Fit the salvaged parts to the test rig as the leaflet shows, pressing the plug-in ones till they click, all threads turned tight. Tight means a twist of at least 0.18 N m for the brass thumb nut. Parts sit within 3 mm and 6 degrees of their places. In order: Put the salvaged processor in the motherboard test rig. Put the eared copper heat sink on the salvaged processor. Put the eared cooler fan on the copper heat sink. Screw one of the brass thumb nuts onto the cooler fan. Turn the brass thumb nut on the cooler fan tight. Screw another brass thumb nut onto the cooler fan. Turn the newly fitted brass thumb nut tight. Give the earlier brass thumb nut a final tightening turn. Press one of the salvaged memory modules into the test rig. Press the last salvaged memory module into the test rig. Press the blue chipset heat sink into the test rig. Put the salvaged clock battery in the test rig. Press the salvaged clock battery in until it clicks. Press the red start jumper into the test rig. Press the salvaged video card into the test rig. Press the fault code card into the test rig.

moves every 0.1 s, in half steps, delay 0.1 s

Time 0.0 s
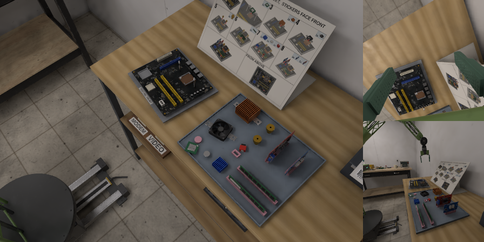C557 R474653487504599514588490546104e396518427

hold
B497500495
B490500482
B481500465
B472499451
B466497441
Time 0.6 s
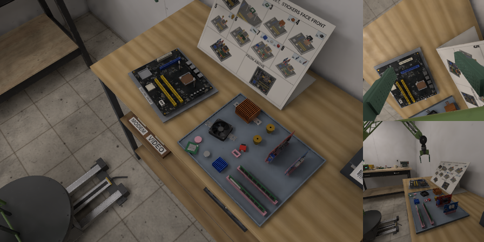C557 R482653462506599513592490537104e398518410

B463495436
B464494436
B467493441
B474493451
B482494465
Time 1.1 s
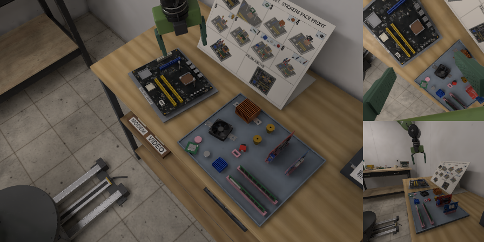C557 R490652398509599512598490515104e397518367

B491497482
hold
hold
hold
hold
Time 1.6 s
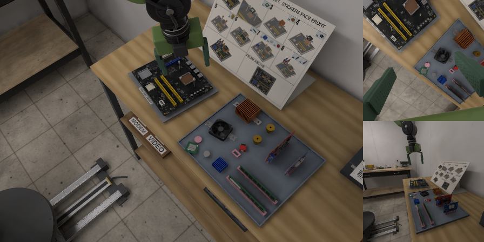C557 R490653390509599512599490512104e396518361

hold
hold
R499502498500498500460
R498514492502490503460
R497532483502480508460
R498560469503466512460
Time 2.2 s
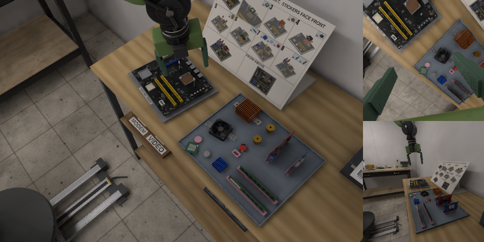C557 R490655388506599513598491518088e399521359

R493580457504452519463
R494594450506444522500
R493598446506440522500
R492598444506438522500
R491596442506438522500
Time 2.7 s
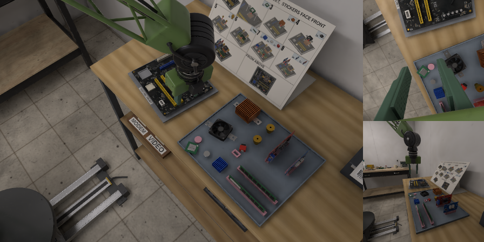C557 R488678375481597514578506563044e416543352

R491594442506442522500
R493584446505446520500
R497564460504460514500
R497540476501474509500
R497518488500486504500
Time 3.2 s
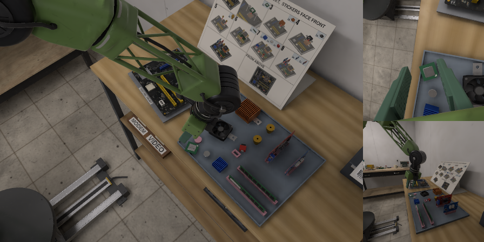C557 R486700362460591505539512591044e427565349

hold
hold
hold
hold
hold
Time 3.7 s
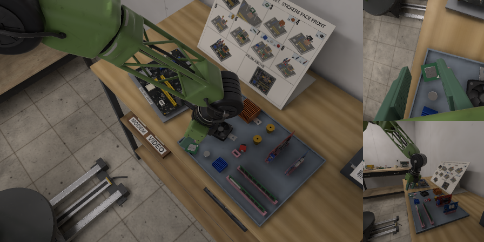C557 R486702361458591503535512593044e428566349

B501500495
B501500481
B500500464
B499500455
B499500459
B500500474
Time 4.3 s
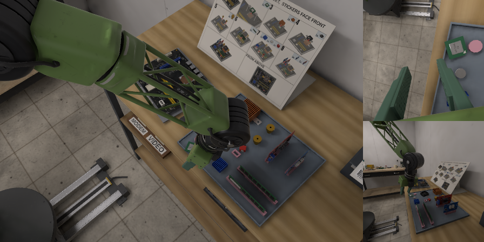C557 R488702335459591508545512588044e429566327

hold
hold
hold
hold
hold
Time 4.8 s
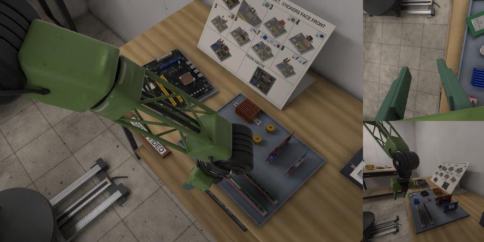C557 R489702328459591509547512587044e429566325

hold
R499500503499492498504
R499500503496480498500
R500500507492464495500
R499502510489450493500
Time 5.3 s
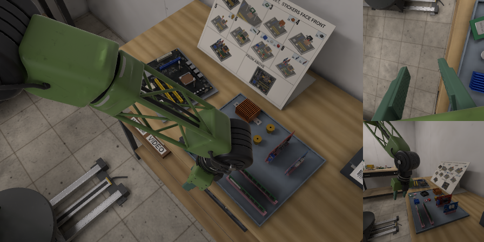C557 R489702329460592501534514593048e429565329

R497500511487442494500
R498500513487440494500
R501500513488438495500
R501498513487436498500
R502498515488436500500
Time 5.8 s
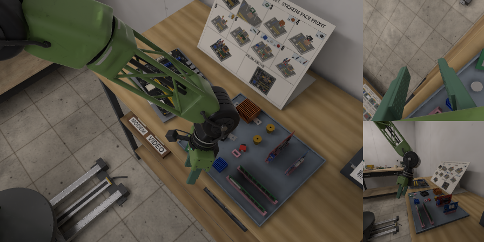C557 R488702333473592470478524595048e426560344

R502498515489436502500
R501496518489436504500
R501496518488436507500
R502498520489436509500
R502498520491438508500
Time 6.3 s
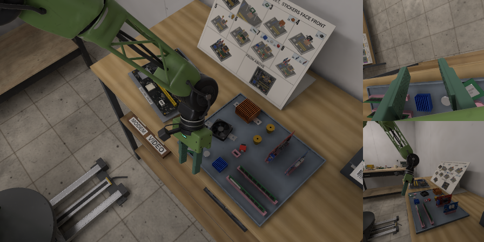C557 R489701337494587451427529561048e422556356

R502500520491438508500
R502498520490438511500
R503498524489438513500
R503498524489438513500
R502500522489440513500
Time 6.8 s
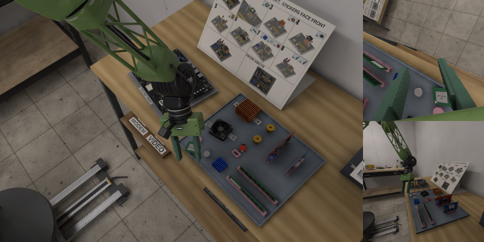C557 R490701343516583446403522505048e419551363

R501500525490440515500
R500500528490440515500
R501500525490440515500
R501500525490440515500
R500500528490440515500
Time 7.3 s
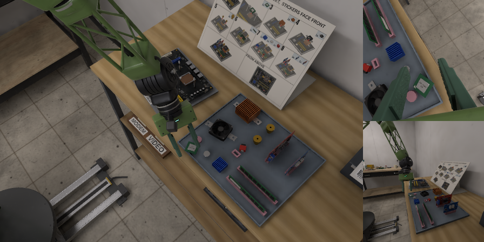C557 R490701351534581453414506449048e416548367

R498500529489442513500
R497500527489442513500
R500500528490444515500
R499502526491450512500
R498502520493462509500
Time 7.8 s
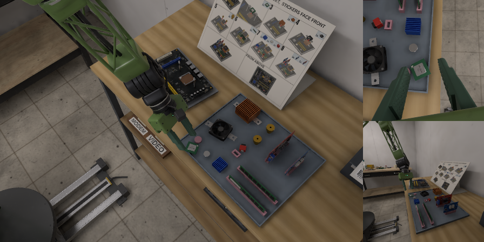C557 R490701358544583465449491414048e414545367

R497500511495474508500
R500498504
R501500502500498500500
hold
hold
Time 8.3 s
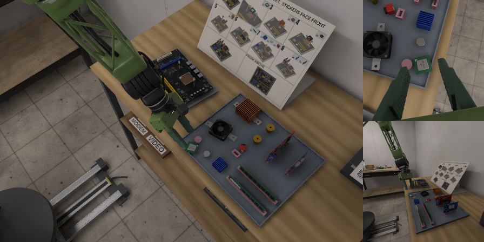C557 R489701360546583470464486408048e413544367

R500516500
R500532500502500499500
R502548499
R502552499502500499500
R501540502
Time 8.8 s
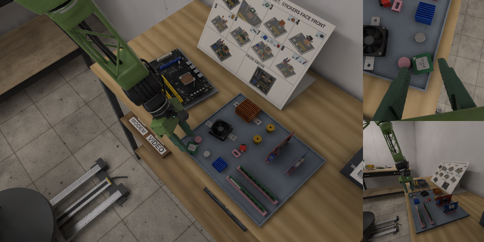C557 R490711360547583471464487407048e417551367

R498522501
R499508498
hold
hold
R500502500500500500460
